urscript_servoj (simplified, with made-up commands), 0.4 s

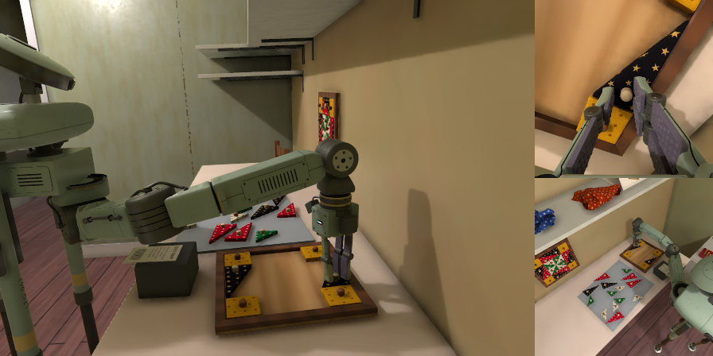R joints 49 103 -82 57 -83 103 -110, 830 -218 41, 0 0 -100, 87 49 0, 23. Torso joints 518. Base. Camera 668 -890 426, 4 97 -25, 100 -5 -4
servoj([0.8629, 1.8047, -1.4398, 1.0031, -1.4424, 1.8049, -1.9156])
rq_move(206)
set_torso([0.518])
set_base([0.000, 0.000, 0.0000])

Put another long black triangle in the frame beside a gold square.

servoj([0.8530, 1.8500, -1.4099, 1.0410, -1.4064, 1.8446, -1.8443])
rq_move(186)
set_base([0.000, 0.000, -0.0001])
